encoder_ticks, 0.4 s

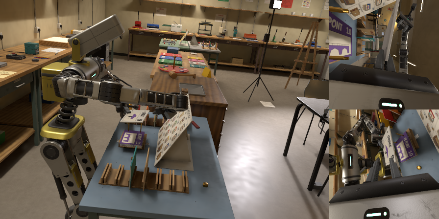R joints 102 37 -113 67 -13 98 140, 438 -138 278, -57 69 -44, 58 -4 -81, 30. L joints 17 60 -67 135 65 12 55, 300 18 177, 42 -91 6, -14 0 99, 5. Torso joints 438. Base. Camera 512 -1387 742, -1 94 -35, 99 5 10
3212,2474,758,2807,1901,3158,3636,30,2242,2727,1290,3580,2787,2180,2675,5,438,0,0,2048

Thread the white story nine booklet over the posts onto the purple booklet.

3213,2474,758,2808,1901,3157,3637,30,2076,2716,1338,3571,2930,2229,2500,0,437,0,0,2048
